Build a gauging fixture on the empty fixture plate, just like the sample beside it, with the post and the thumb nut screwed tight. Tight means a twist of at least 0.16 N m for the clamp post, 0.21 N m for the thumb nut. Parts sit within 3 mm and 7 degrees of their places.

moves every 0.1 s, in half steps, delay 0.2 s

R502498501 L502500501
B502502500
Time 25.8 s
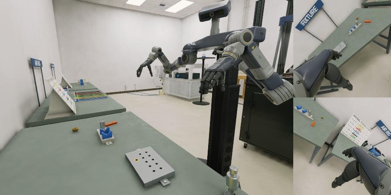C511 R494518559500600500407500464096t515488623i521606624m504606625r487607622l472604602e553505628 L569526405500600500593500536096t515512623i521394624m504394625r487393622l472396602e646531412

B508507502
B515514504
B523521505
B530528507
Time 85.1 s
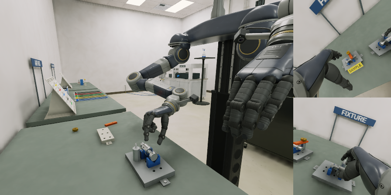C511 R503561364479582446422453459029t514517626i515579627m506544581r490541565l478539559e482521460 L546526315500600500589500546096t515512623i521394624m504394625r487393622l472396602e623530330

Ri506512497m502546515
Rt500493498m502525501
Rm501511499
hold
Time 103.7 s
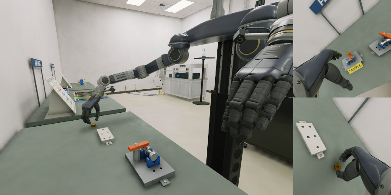C511 R420573443500600501446501416037t515521624i524573625m507573625r490540566l479539560e489509517 L546526315500600500589500546096t515512623i521394624m504394625r487393622l472396602e622530330

R501524503
R501526503
R502520501
R502510501
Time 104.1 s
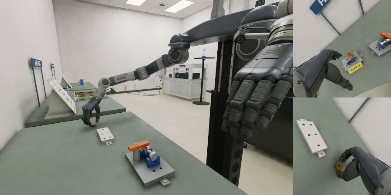C511 R420575444500600499447499415037t515521624i524573625m507573625r490540566l479539560e490511517 L546526315500600500589500546096t515512623i521394624m504394625r487393622l472396602e623531330

R502502501
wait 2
Rt500504500i500496500m500496500
R501498498500502500500i500495500m500495500
Rt500504500i500495500m500495500
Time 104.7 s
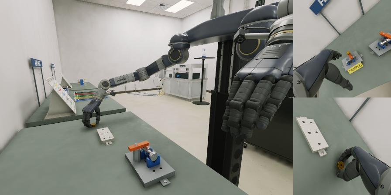C511 R420578444500600499447499415037t515521624i524573625m507573625r490540566l479539560e490513516 L546526315500600500589500546096t515512623i521394624m504394625r487393622l472396602e623531330

Rt500504500i500495500m500495500
Ri500495500m500495500
Rt500504500i500495500m500495500
Rt500501500i500499500m500499500
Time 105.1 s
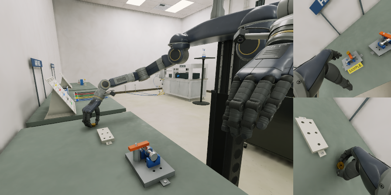C511 R420578443500600500446500416026t515526624i524567625m507567625r490540566l479539560e490513516 L546526315500600500589500546096t515512623i521394624m504394625r487393622l472396602e623531330

Rt500506499i500498499m499498499r500500499l500500499
Rt501511497i499497498m499497498r500500497l500500497
R502498501t501512497i499495499m500496498l501500497
R502494501t501512497i499494499m500494498r500500497
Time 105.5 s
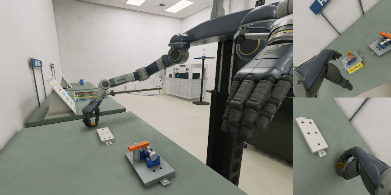C511 R420578443500600500446500416023t515527624i524564625m506565625r490540565l479539559e490513516 L546526315500600500589500546096t515512623i521394624m504394625r487393622l472396602e623531330

R502486501t500510498r500500497l501501497
R504466500
R510448491500498500500r500500497l500500498e491468507
R530444467t501511497r500500497l500500498e489462506
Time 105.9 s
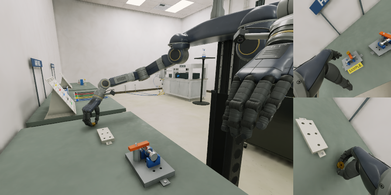C511 R420576443500600500446500416021t515528624i524564626m506564625r490540561l479540555e490512516 L546526315500600500589500546096t515512623i521394624m504394625r487393622l472396602e623531330

R553450441e487466501
R565462426500498500500e484472492
R567474421t500511497r499501499l500501499e479478481
R568480419
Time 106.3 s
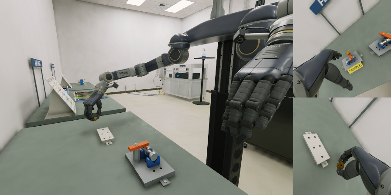C511 R428565434500600500447500415021t515528624i524564626m506564625r491540558l479540553e488505518 L546526315500600500589500546096t515512623i521394624m504394625r487393622l472396602e623531330

R570482418500498500500
R570482418r500501499l500501499
R569482420e472494451
R569482420e470492444
